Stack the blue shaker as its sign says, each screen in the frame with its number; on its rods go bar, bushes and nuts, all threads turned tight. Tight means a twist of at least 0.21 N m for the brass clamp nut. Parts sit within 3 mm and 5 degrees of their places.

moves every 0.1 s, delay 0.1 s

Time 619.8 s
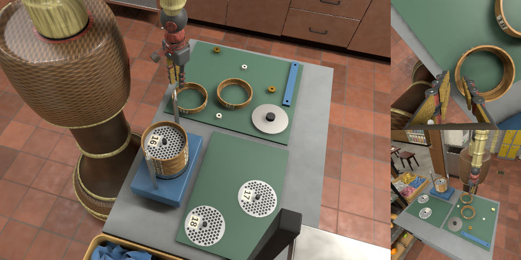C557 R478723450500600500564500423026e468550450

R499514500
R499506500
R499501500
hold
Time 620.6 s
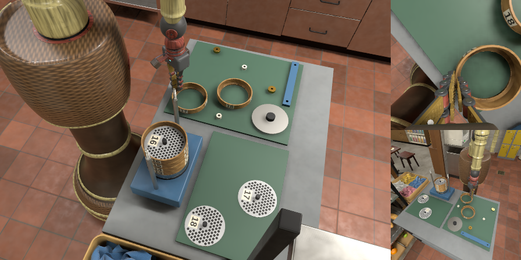C557 R478728450501600500564499423002e469554450

R499481499
R498465498
R494452495
R490443488
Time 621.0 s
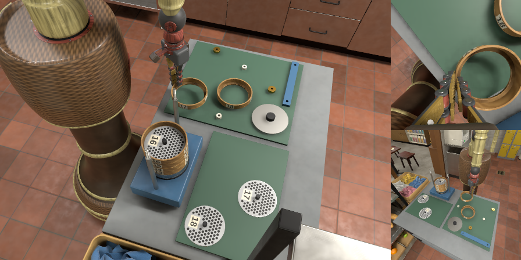C557 R478718449501600500564499423002e465547450

R483442480500500501500
R476446470
R470453463
R465463457
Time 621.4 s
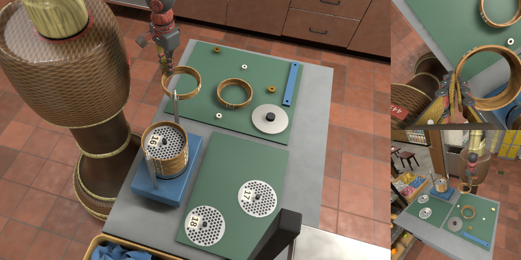C557 R470695440501600500564500423002e446527445

R462470453
R461474451
R460475451
R461475450
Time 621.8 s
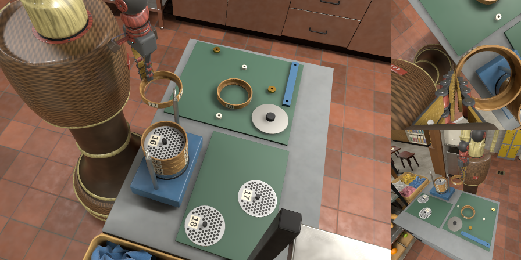C557 R453682419502600501564500423002e421515436

R466475448
R480477445
R496482445
R520488449
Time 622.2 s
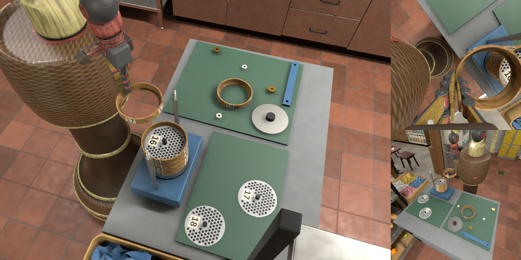C557 R444674400502600501564500423002e412511433

R537495455
R541503464
R534509474
R519511485
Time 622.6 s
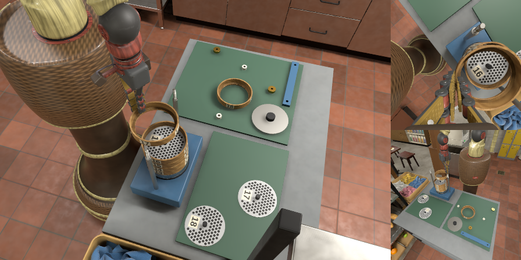C557 R460674382499600501564501423002e422516421

R506511495
R499508500
R499503501
hold
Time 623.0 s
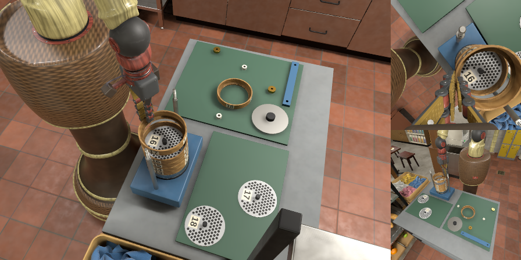C557 R462678380500600500564500423002e425518418

hold
hold
hold
R498499501
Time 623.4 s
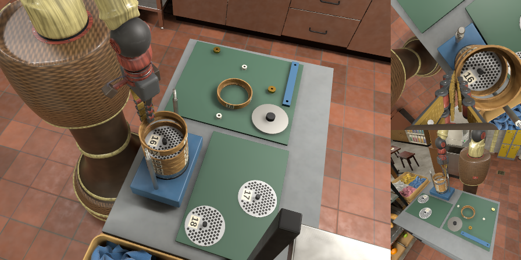C557 R462678380500600500564500423002e425519418

hold
R497499502
R497498502
hold
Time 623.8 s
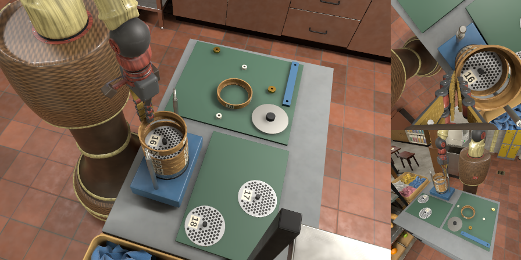C557 R462678380500600500564500423002e425519418

hold
hold
R500503501
R501508501
R501512501
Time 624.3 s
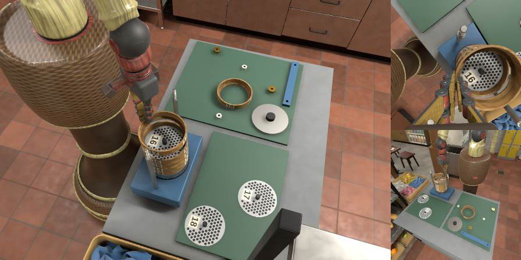C557 R462679381500600500564500423002e425519418

R500512500
R498510501
R498506501499500500520
hold
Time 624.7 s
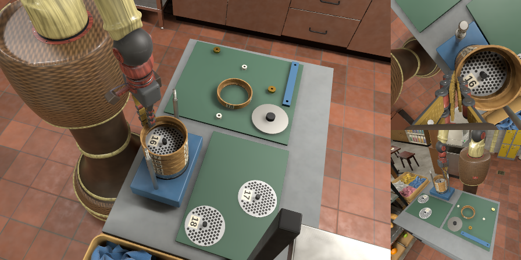C557 R462685380500600500564500423002e429522414

hold
hold
hold
hold
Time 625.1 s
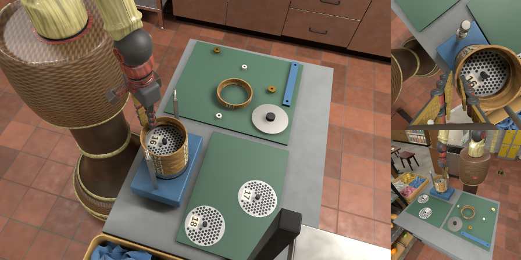C557 R462685380500600500564500423017e429523414

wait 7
R499498501
hold
hold
R499491501
R500483500
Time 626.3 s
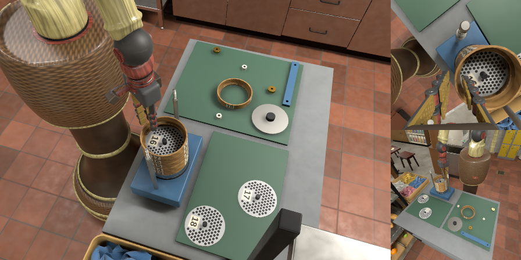C557 R462685380500600500564500423026e429522415

R505472498
R511467496501500500510
R527472490
R542485485
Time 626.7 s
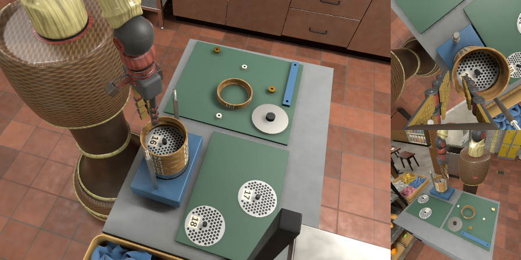C557 R465675379500600500564500423026e425518419

R553497480500500500500
R558503477
R556510477
R553515476
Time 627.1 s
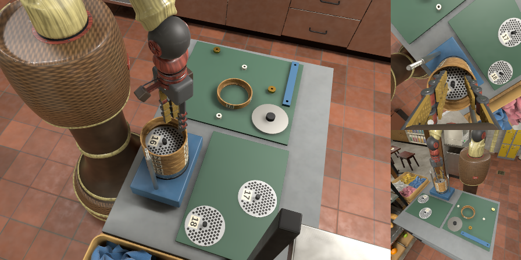C557 R486673371499600500564501423036e436523415

R550523477
R548529477
R546534478
R544536478
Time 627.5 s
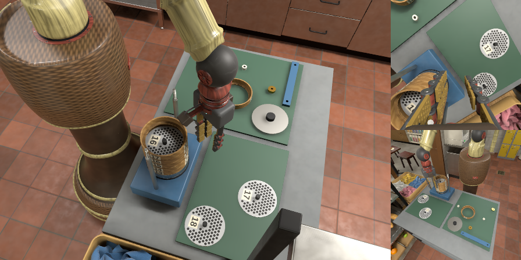C557 R510684360499600501564501423036e456541403

R543538477
R543538477
R543538478
R542537478
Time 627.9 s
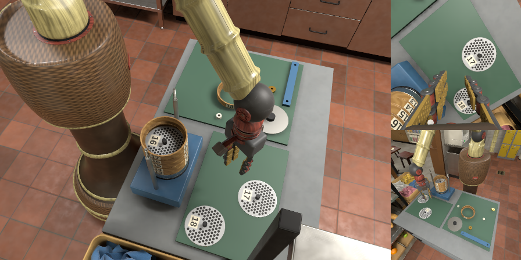C557 R529700351499600501564501423036e469562395

R536537481
R528536485
R516529491
R506519496
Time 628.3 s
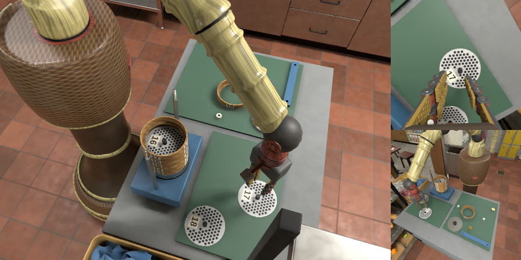C557 R543714344499600501564501423036e476579392

R499508500
hold
hold
hold
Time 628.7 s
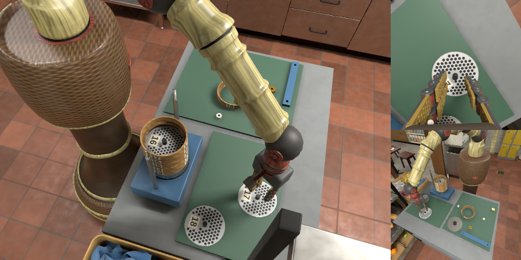C557 R544720343500600500564500423036e478584391

R498503500
R497508500
R496514501
R497517501500500500464
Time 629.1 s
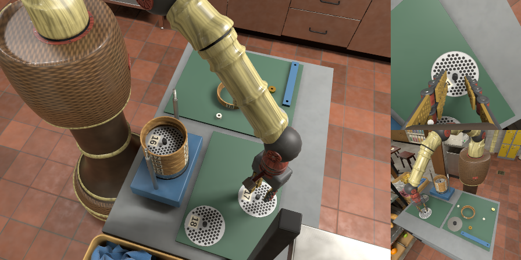C557 R544722343500600500564500423036e478585390

R497516501
R499511500
R499504500
hold
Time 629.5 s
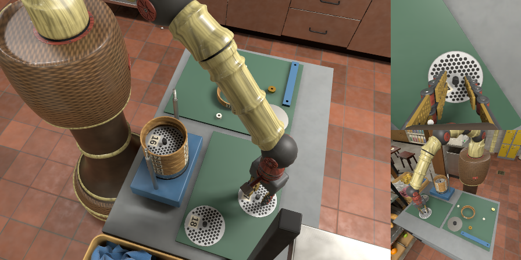C557 R544729342500600500564500423033e479591389

hold
hold
hold
hold
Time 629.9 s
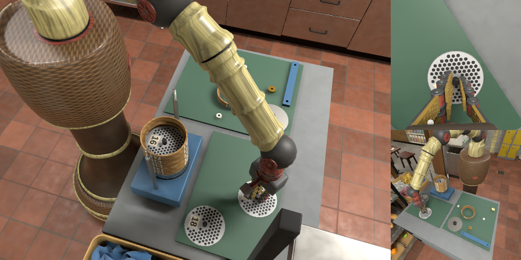C557 R544729342500600500564500423012e479591389

R499490501
R498481502
R491466504
R481456508
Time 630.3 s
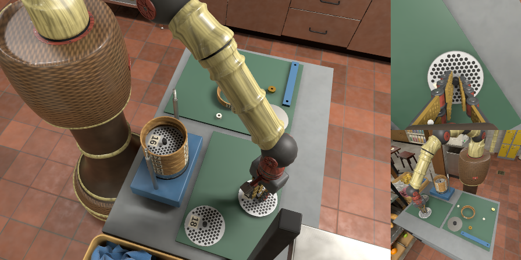C557 R543725343500600500564500423011e477584390

R472447512
R465445515
R462444516
R462444516
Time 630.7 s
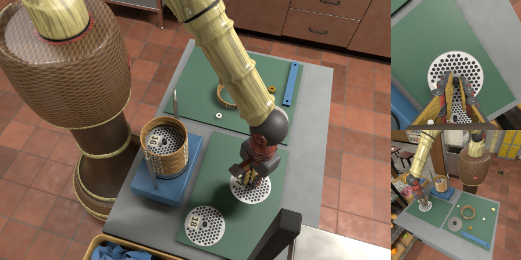C557 R534707347501600499564499423011e470566394

R463445517
R462446517
R458449517
R454452518
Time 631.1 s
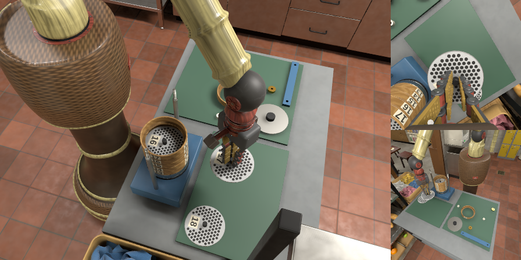C557 R518685353501600499564499423011e457543401

R448460520
R442470521
R438483521
R439492520
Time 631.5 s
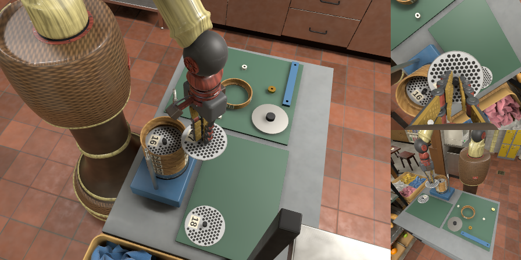C557 R498669361501600499564499423011e440526410

R446502518
R458508514
R474513509
R488513504
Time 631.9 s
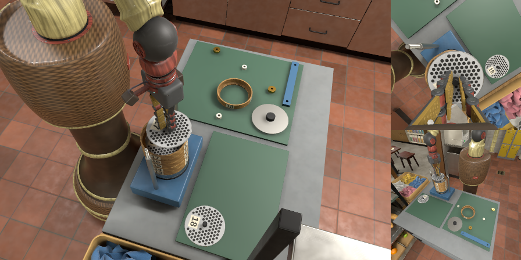C557 R475670368501600500564500423011e428520415

R496509502
R498504502
hold
hold
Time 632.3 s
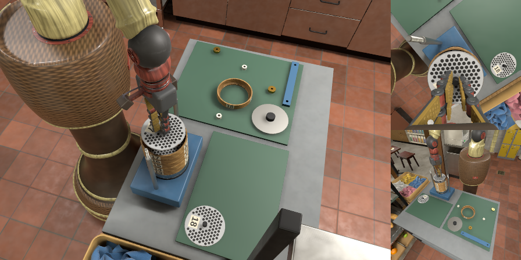C557 R473674368500600500564500423011e429521414

R498498501
hold
hold
hold
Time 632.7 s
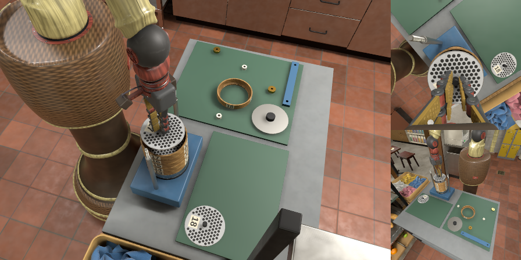C557 R473674369500600500564500423011e429521414

R499503501
R499509501
R499514501
R500514500
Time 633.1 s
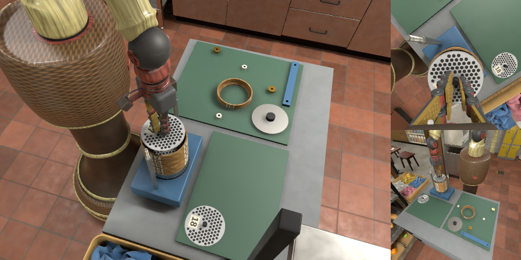C557 R473677369500600500564500423011e431523412

R499514501
R499513501
R498509501
R499505501500500499525
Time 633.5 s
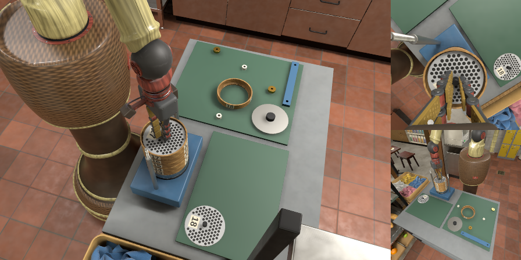C557 R473683368500600500564500423011e434526409

hold
R498499501
hold
hold
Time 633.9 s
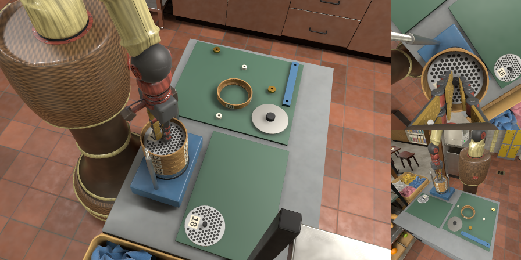C557 R473684368500600500564500423011e434527409

hold
hold
hold
hold
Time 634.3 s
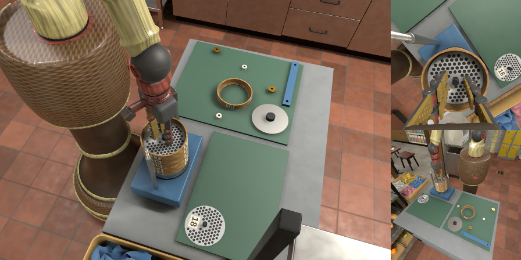C557 R473684368500600500564500423036e434527409

hold
R499492501
R500483501
R505471501
R512466501499500500490e493490515
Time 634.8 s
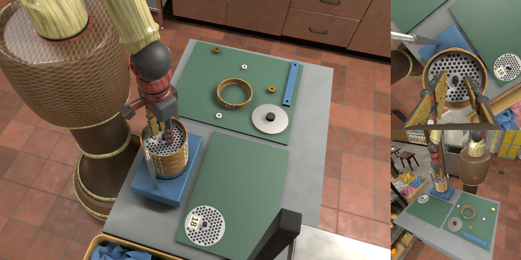C557 R474681368500600500564500423036e432525410

R528473500
R542486502
R548501511
R545512524
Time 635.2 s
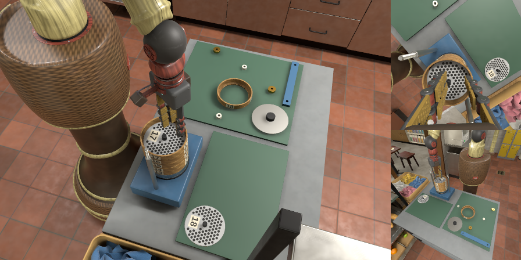C557 R487671369500600499564500423035e437525415

R534519540
R524522551
R517525557
R514527557
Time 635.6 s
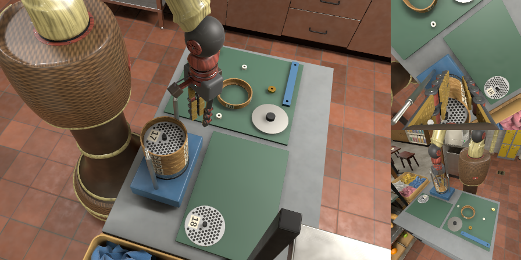C557 R500679382499600499564500423026e445528419

R513528557501500499500
R513529556
R514528557
R513527557
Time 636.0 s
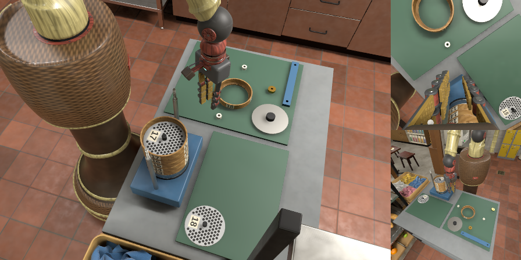C557 R508692408499600499564500423026e457535430

R512527558
R512527557
R512528557
R513527556
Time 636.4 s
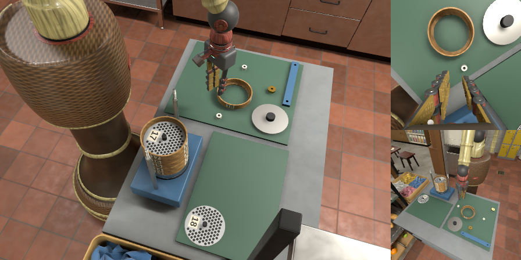C557 R513702429499600499564500423026e464541439

R512525553
R511522547
R507516534
R503510520
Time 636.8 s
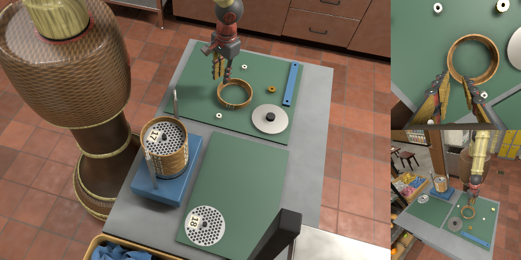C557 R519714452499600499564499423026e474551454

R500503508
R498500502
hold
R499499499
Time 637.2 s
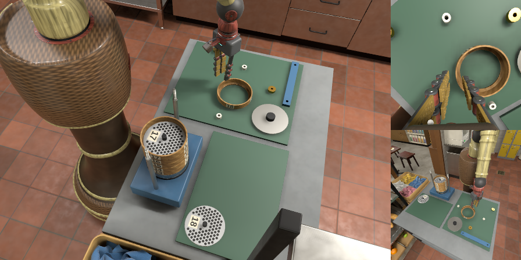C557 R520716456500600499564500423026e474552455

hold
hold
R500499499
R500499498
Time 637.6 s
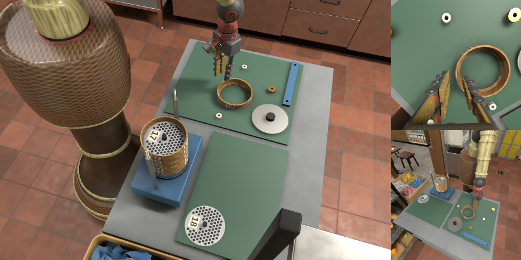C557 R520716456500600500564500423026e475552455

hold
R499498499
hold
hold
R499504500
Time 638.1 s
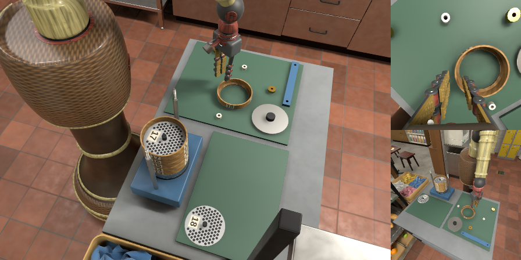C557 R520716456500600500564500423026e475552454

R498511500
R498518500
R499521499500500500474
R499519499
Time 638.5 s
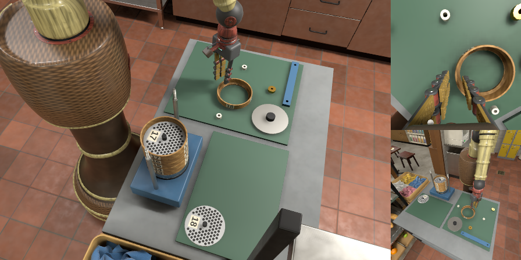C557 R520722456500600500564500423026e477556455

R499514499
R499506500
hold
hold
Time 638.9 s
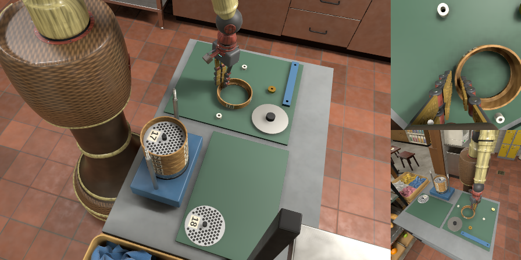C557 R520728456500600500564500423012e480561455

hold
hold
R500499499
hold
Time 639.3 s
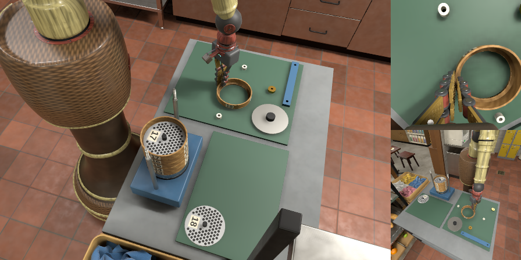C557 R520728456500600500564500423002e480561455

hold
hold
R499492500
R499484499
R497474492
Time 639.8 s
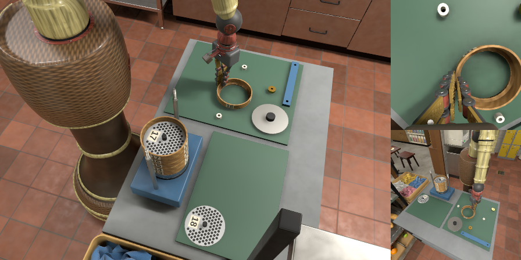C557 R520726456500600500564500423002e478559455

R494469482
R491466467
R488466455
R486466448
